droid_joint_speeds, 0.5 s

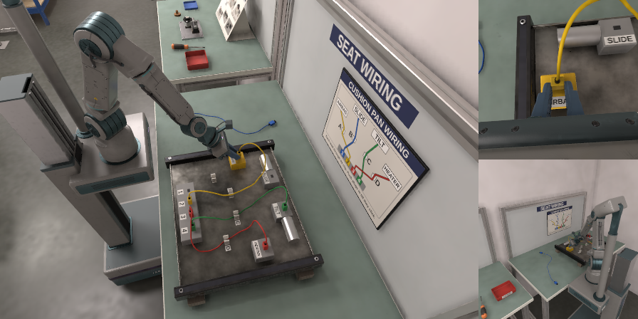R joints 48 19 19 133 114 13 -140, 499 -194 109, 62 -4 -79, -6 -100 0, 18. Torso joints 522. Base. Camera 324 -874 918, 17 62 -77, 96 -27 0

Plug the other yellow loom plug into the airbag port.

[-0.01, -0.01, -0.01, 0.00, 0.00, 0.00, -0.01, 1.00, -0.001, 0.000, 0.000, 0.000]
